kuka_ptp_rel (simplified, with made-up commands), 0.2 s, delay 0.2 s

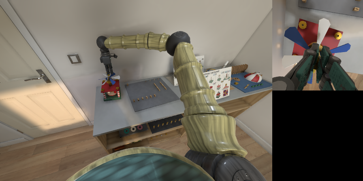R joints 111 25 70 80 111 84 -29, 854 -58 1076, -1 -1 -100, -98 18 0, 8. Torso joints 634. Base. Head -21 42. Camera 128 -29 1488, 69 -26 -68, -35 -94 0

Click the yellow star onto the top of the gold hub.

GRIP(0.0)
